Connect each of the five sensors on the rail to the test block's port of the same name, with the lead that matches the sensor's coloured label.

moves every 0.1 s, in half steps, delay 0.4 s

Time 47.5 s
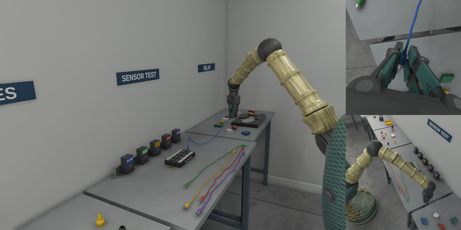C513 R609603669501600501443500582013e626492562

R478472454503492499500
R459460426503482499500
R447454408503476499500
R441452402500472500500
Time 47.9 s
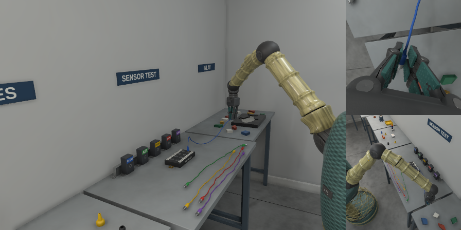C513 R610607674500600499444501583013e626493564

R441454406500470500500
R442462414500468500500
R441468423497466501500
R442474433496466499500
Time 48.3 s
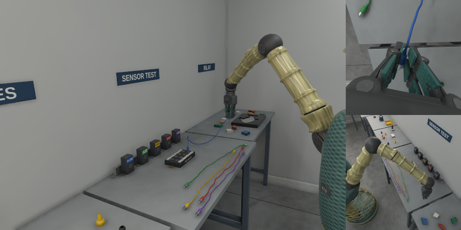C513 R601600660500600500432500574013e625485550

R444482444496466499500
R447488447496466499500
R445474431497464501500
R445456414502464501500
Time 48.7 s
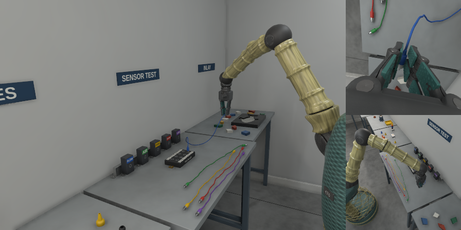C513 R587589638500600502416499555013e625478537

R448456409502464501500e504484452
R446460412500464500500e490492452
R445466421498466499500e493494464
R447472432498464499500e506492473
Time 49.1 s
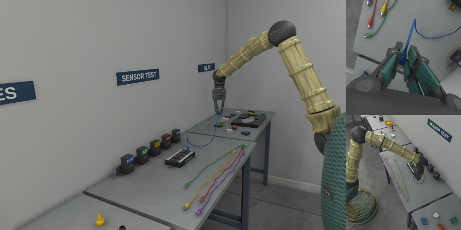C513 R575585626501600500405501530013e627475529

R451478440497464501500e514490476
R449474429499464502500
R444474416499464502500
R443480413500464500500
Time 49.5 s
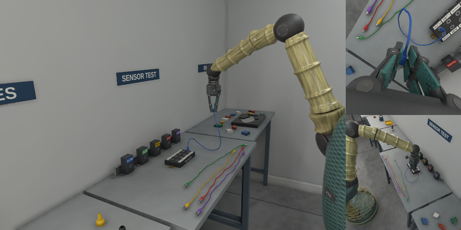C513 R562575606501600502400501503013e626472516

R446492419500466500500
R445500421497466501500
R441506416497464501500
R441514413500464500500
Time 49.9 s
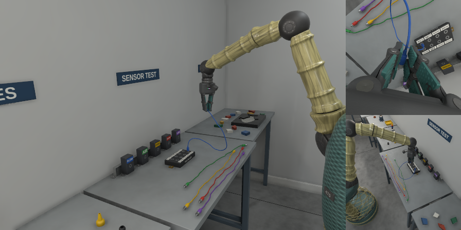C513 R550570590500600501403500475013e629470510

R442524414500466500500
R444530416499466502500
R444536418499466502500
R446540419499468502500
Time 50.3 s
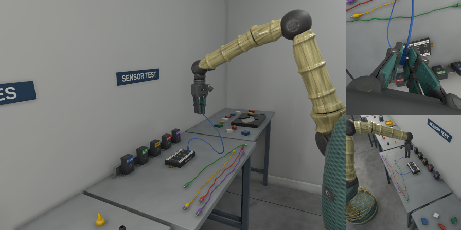C513 R537571572501600500414501450013e628469505

R444542418500470500500
R446540419500472500500
R444542418499474502500
R444544423499480502500
